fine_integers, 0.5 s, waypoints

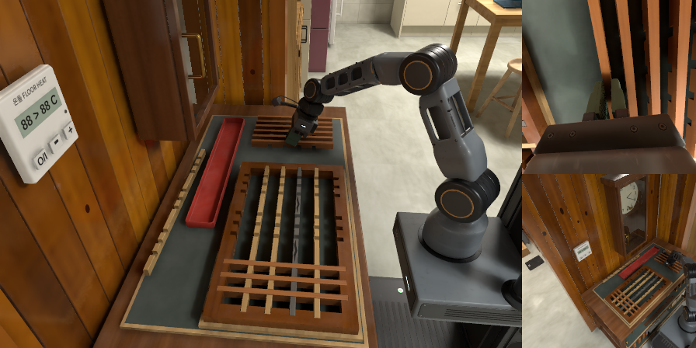R 500 -300 820, 42 1 -91, 1 -100 0, 11. Camera 455 761 1488, 11 -79 -61, -99 -12 -3
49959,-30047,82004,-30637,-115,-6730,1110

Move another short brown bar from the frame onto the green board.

49955,-30001,82031,-30672,-91,-6748,2410
